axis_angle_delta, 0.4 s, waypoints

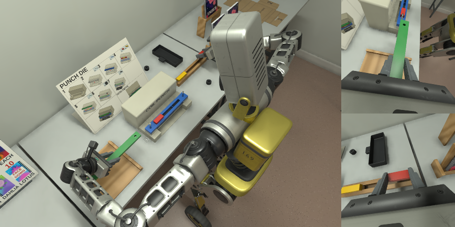R 497 -387 903, 77 3 -64, 5 -100 0, 53. L 342 395 958, 3 -72 -69, -100 -5 0, 30. Base. Camera -95 520 1863, 38 -41 -83, -74 -68 0

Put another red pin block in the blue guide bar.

right position: -4.2 12.1 7.1; rotation: 0.10 0.91 0.41 1.7; gripper: 4.3
left rotation: -0.73 -0.67 0.13 0.1; gripper: 0.1
base: 0.0 0.0 0.0
